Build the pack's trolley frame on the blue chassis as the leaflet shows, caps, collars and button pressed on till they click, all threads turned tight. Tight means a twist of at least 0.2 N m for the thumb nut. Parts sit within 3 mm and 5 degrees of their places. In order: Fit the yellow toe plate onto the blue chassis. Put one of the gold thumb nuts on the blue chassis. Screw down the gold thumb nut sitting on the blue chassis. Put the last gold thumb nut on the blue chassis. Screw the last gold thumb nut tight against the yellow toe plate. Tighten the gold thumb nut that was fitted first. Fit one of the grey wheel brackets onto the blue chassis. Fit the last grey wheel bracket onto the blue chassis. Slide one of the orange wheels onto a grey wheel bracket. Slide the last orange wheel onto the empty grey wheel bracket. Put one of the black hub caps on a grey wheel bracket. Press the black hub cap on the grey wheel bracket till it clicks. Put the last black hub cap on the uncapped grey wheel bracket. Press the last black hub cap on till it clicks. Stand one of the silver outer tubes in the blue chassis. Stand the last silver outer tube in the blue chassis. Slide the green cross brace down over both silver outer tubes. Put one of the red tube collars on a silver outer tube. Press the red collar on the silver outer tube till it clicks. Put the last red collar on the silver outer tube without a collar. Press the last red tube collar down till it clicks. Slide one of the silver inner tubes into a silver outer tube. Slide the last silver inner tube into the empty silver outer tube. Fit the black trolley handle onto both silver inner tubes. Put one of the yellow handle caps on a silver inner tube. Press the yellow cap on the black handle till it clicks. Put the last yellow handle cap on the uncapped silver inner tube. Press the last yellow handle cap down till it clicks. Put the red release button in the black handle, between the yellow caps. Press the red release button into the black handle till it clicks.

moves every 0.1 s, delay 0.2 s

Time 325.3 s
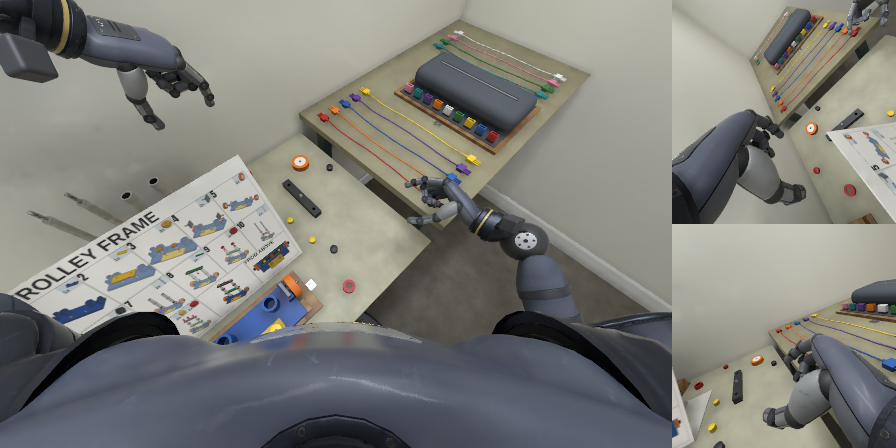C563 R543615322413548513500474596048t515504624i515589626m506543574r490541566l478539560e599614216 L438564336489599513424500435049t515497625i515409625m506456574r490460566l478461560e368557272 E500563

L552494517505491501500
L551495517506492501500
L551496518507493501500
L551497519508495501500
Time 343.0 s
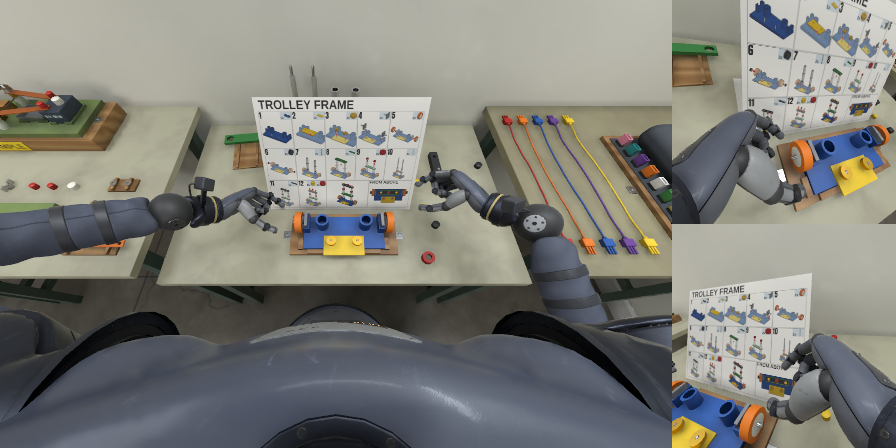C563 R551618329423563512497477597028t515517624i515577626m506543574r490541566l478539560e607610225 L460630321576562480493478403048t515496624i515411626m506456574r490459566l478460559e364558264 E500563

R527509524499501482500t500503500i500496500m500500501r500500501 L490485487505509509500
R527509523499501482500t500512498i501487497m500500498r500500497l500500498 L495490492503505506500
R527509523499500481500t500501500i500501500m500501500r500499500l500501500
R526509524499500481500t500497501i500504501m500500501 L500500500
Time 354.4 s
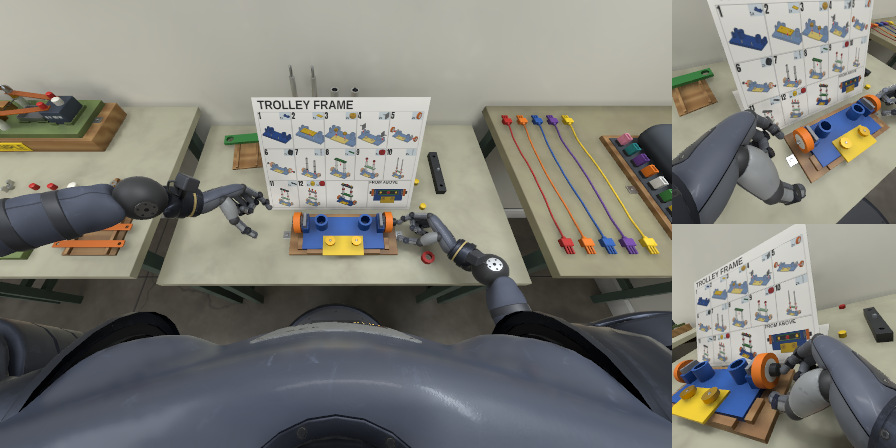C563 R542644318413547515504476597016t515525624i515568625m507544574r490540566l478539559e590616209 L453622315558577473477483404048t515496624i515411626m506456574r490459566l478460559e361552257 E500563

hold
R484500499i500504502 L497501500
hold
Ri500506502
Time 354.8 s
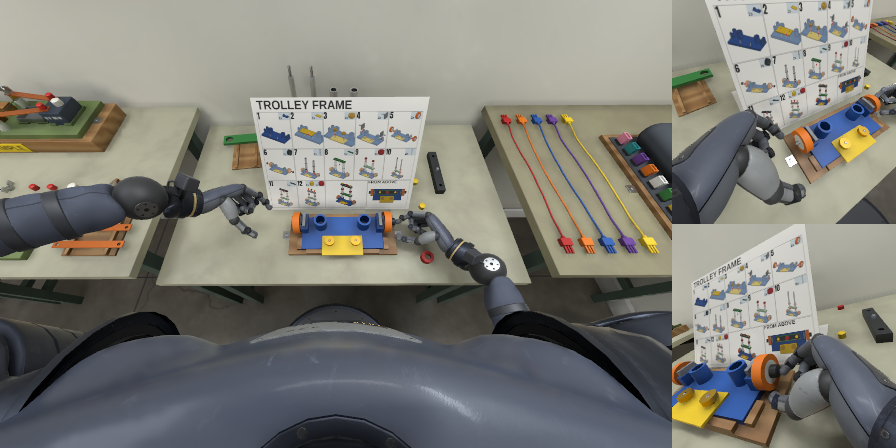C563 R542643319414547517505475597015t515525624i515566624m507544574r490540566l478539559e589617209 L453622315558577473477483404048t515496624i515411626m506456574r490459566l478460559e361552257 E500563

R490500498
R500500498i500507503
R510500499i500507502
R518500500
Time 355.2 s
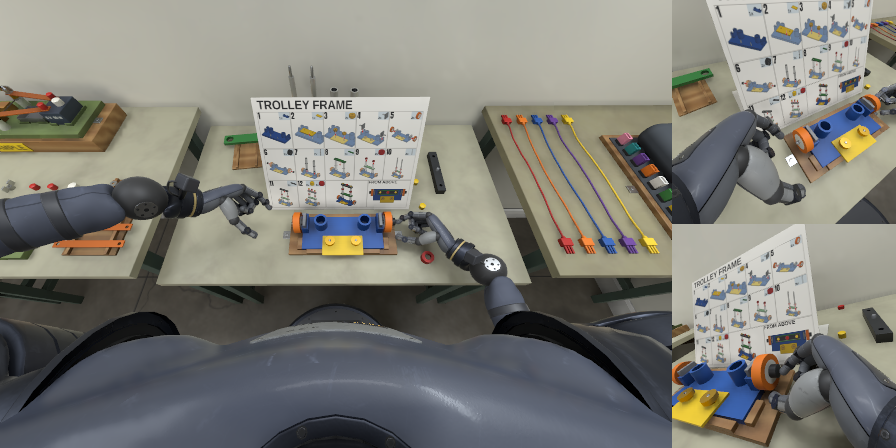C563 R542643318413547516505476597016t515525624i515567625m507544574r490540566l478539559e590617209 L453622315558577473477483404048t515496624i515411626m506456574r490459566l478460559e361552257 E500563

R518500500i500499499
R510500500i500497499 L502499500
R503500500i500496499
L500500501
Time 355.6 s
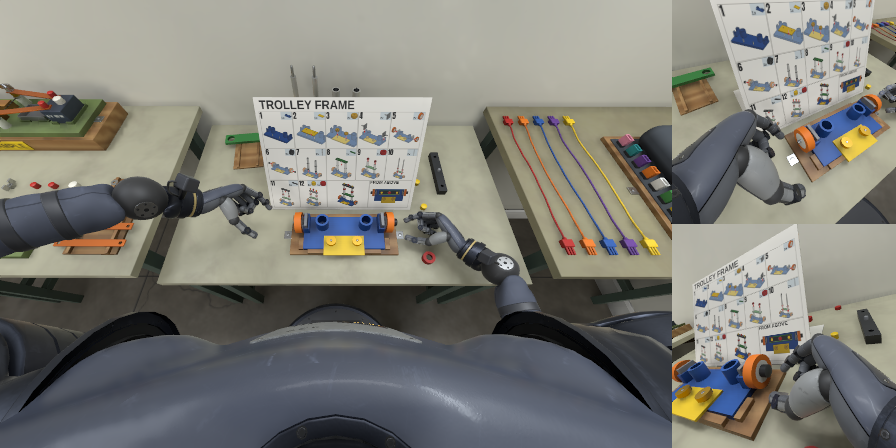C563 R549643318413547515503476597018t515525624i515572626m507544574r490540566l478539559e592616210 L453622315558577473477483404048t515496624i515411626m506456574r490459566l478460559e362552257 E500563

hold
R504496500499499496500 L500500500
R511490500498496490500
R516486501497493486500
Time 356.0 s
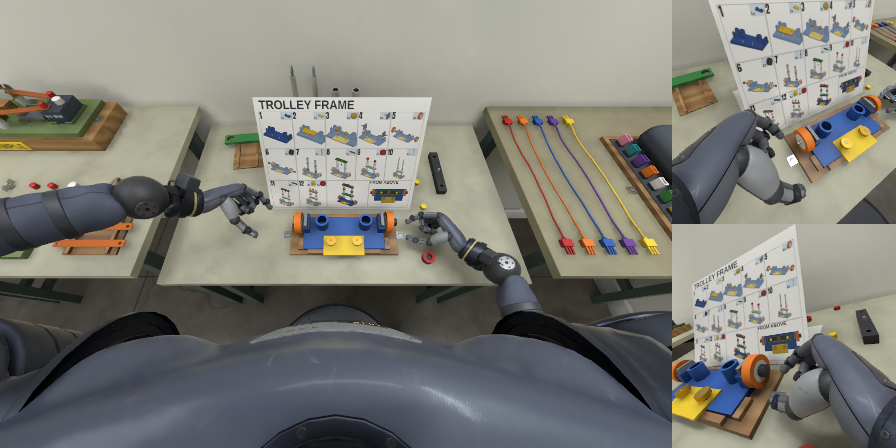C563 R550643318413548514503476597017t515525624i515569625m507544574r490540566l478539559e593616210 L453622315558577473477483404048t515496624i515411626m506456574r490459566l478460559e362552257 E500563

R518484501497492484500e543473514
R518484500498492483500e540471515
R518484500499492483500
R518484500500491484500
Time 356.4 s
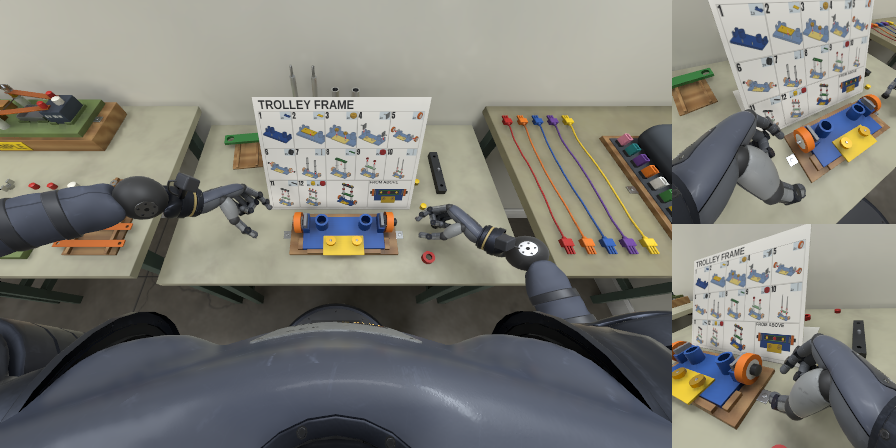C563 R557638318425566504488481597017t515525624i515569625m507544574r490540566l478539559e607607214 L453622315558577473477483404048t515496624i515411626m506456574r490459566l478460559e362552257 E500563

R517485500500491484500
R517485500500491484500
R517485499501491484500
R516485499502491484500
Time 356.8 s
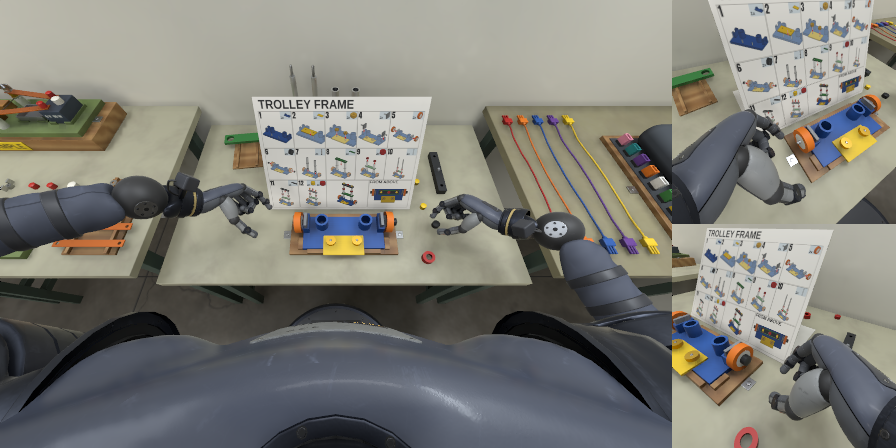C563 R565632317443582495471486595017t515525624i515569625m507544574r490540566l478539559e620595220 L453622315558577473477483404048t515496624i515411626m506456574r490459566l478460559e362552257 E500563

R516486499503491484500
R516486499504491485500
R516487499504490485500
R516487499504490485500
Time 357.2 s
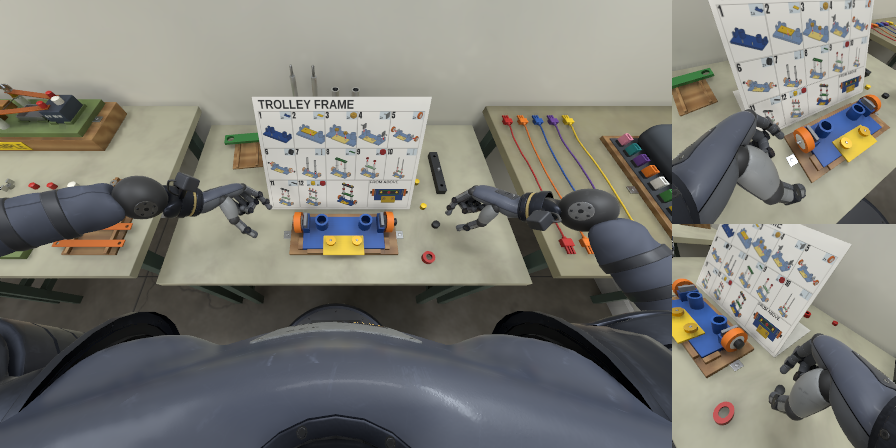C563 R574626317466594492456491589017t515525624i515569625m507544574r490540566l478539559e628585225 L453622315558577473477483404048t515496624i515411626m506456574r490459566l478460559e362552257 E500563

R516487498505490485500
R516487498505491486500
R515488498505491487500
R511491499505493490500
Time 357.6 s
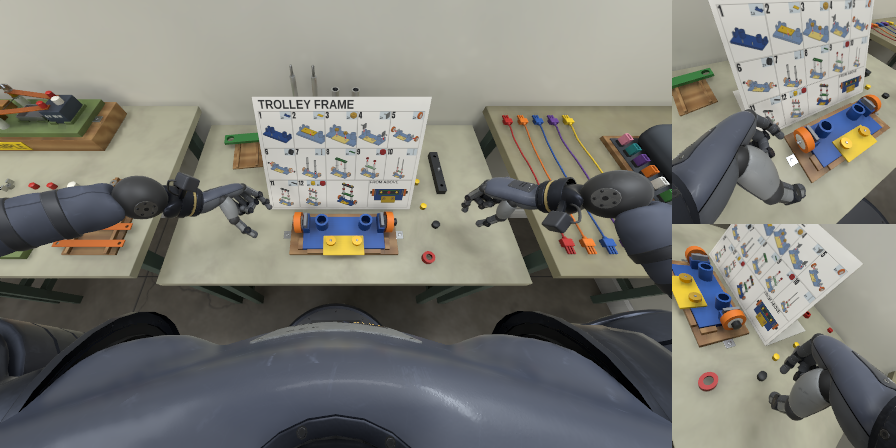C563 R582620316489599496442497582017t515525624i515569625m507544574r490540566l478539559e631578226 L453622315558577473477483404048t515496624i515411626m506456574r490459566l478460559e362552257 E500563

hold
R501499500500499499500
R500500500
hold
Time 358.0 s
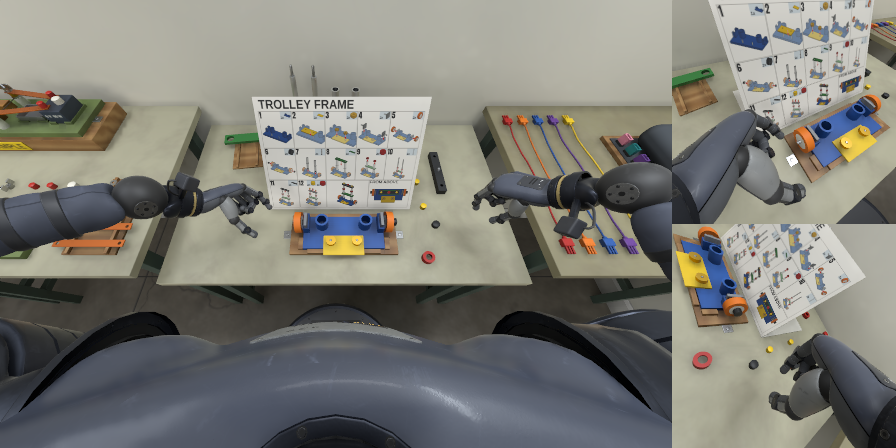C563 R586617316500600500436500577017t515525624i515569625m507544574r490540566l478539559e631576226 L453622315558577473477483404048t515496624i515411626m506456574r490459566l478460559e362552257 E500563

B500500495
B500500482
R501500500 B500500463
R502500499 B500500448
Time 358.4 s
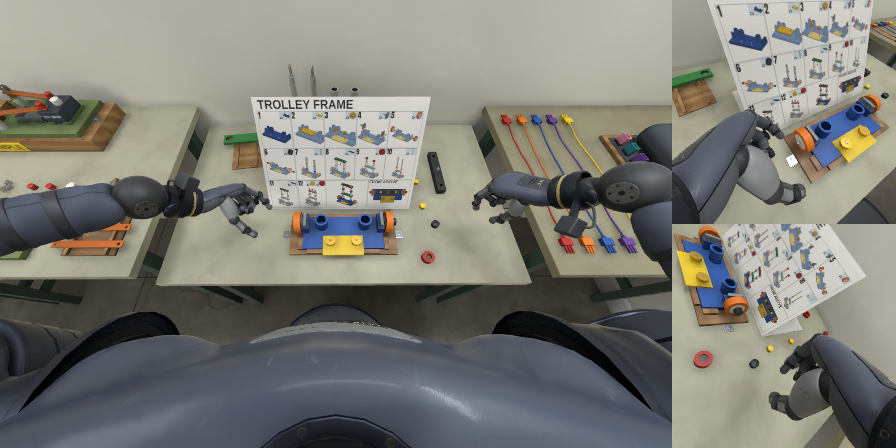C563 R586617316500600500436500576017t515525624i515569625m507544574r490540566l478539559e632576227 L453622315558577473477483404048t515496624i515411626m506456574r490459566l478460559e362552256 E500563

L502500500 B500500441
B500500442
B500500451
B500500466
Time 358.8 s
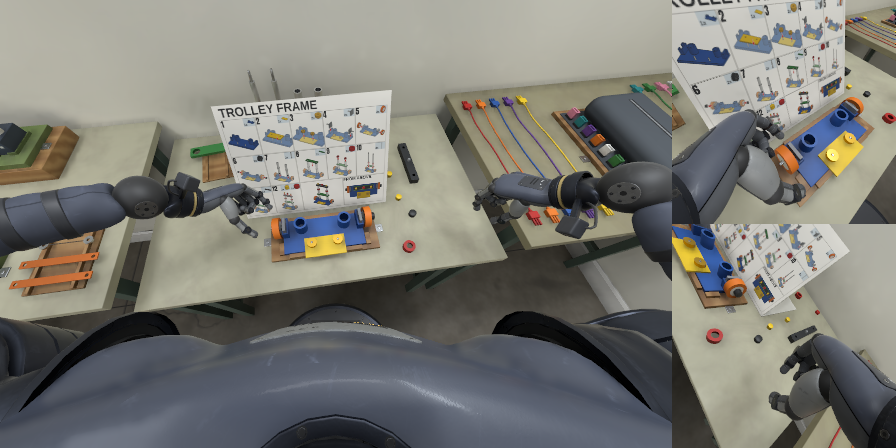C563 R586617316500600500436500576017t515525624i515569625m507544574r490540566l478539559e631576228 L453622315558577473477483404048t515496624i515411626m506456574r490459566l478460559e361552254 E500563

B500500485
R498500501 L498500499
hold
hold
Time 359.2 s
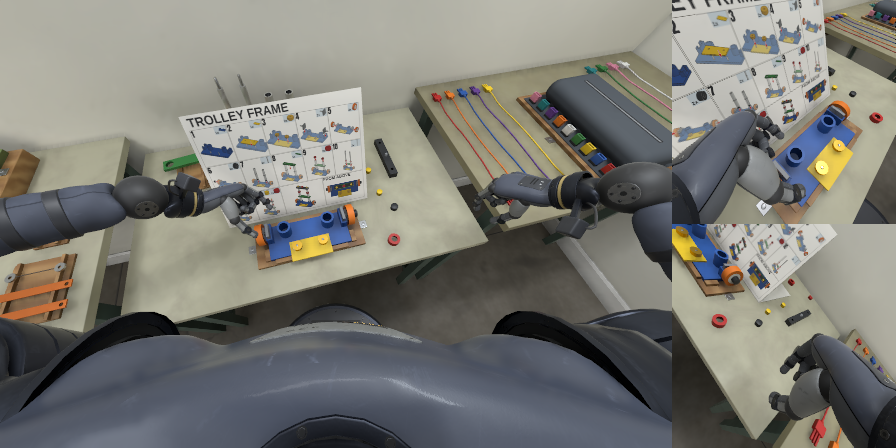C563 R586617316500600500436500576017t515525624i515569625m507544574r490540566l478539559e631576225 L453622315558577473477483404048t515496624i515411626m506456574r490459566l478460559e362552257 E500563

hold
hold
L511499505501506502500t500492500i500507500
L522497511503511504500t500488500i500511500
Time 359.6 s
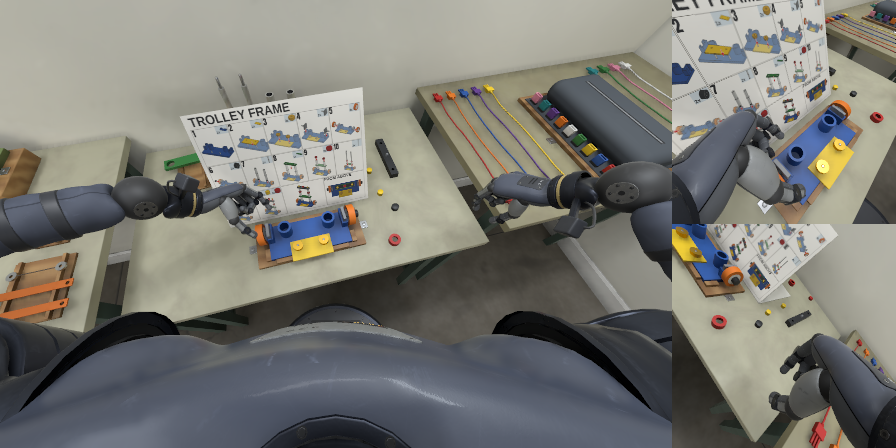C563 R586617316500600500436500576017t515525624i515569625m507544574r490540566l478539559e632576226 L453622315558577473477483404048t515496624i515411626m506456574r490459566l478460559e362552257 E500563

L528497515504514506500t500488500i500511500
L529498515505515506500t500489500i500511500
L528497513507516506500t500497500i500504500
L526498512508515505500t500501500i500503500
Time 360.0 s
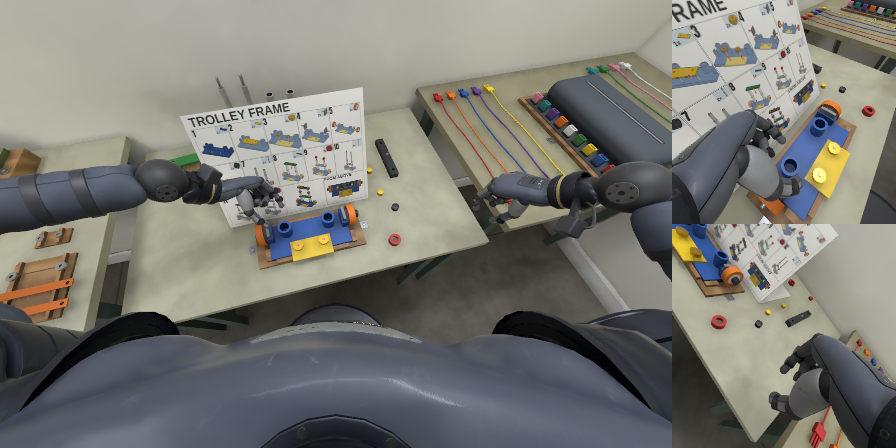C563 R586617316500600500436500576017t515525624i515569625m507544574r490540566l478539559e632576226 L462621319548582467463485408031t515485624i515422626m506456574r490459566l478460559e365553268 E500563

L524499512508515505500t500498500i500502500e518495532
L523499512508515504500t500494499i501509499m500500499l501500500
L523499511509514504500t500497500i500502500m500501500l501501501
L522499510510514503500t500495499i500505499m500500499l501501500
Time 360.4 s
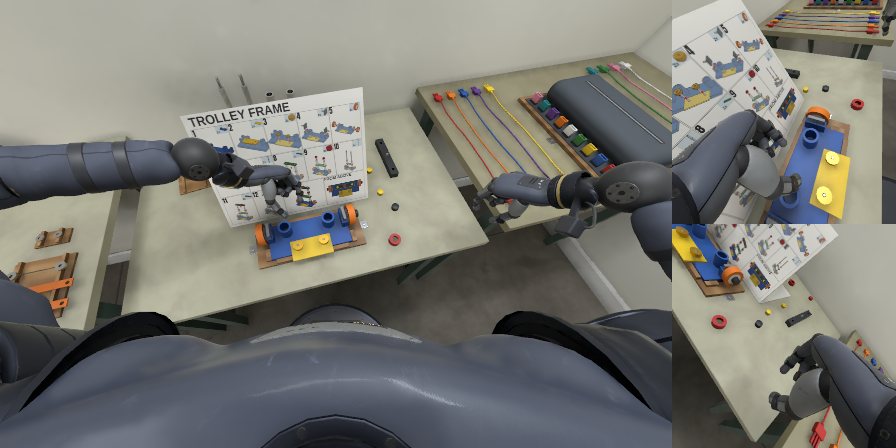C563 R586617316500600500436500576017t515525624i515569625m507544574r490540566l478539559e632576226 L473621325533589468443492418026t515482624i515426626m506456574r490459566l478460559e374552284 E500563

L520499509511514502500t500501500i500497500m500500501
L520499509511513502500i500497500
L520499508512513501500
L520499509512513501500
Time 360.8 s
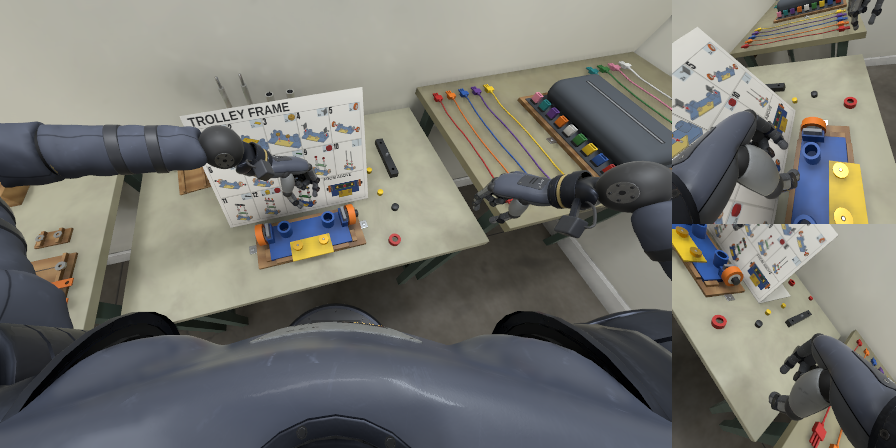C563 R586617316500600500436500576017t515525624i515569625m507544574r490540566l478539559e632576226 L482621329523594475427500432020t515478624i516430625m506457574r490459566l479461559e381552294 E500563

L520499508512513500500
L520500507512512500500
L521501507513512500500e516500513
L523501507513512500500
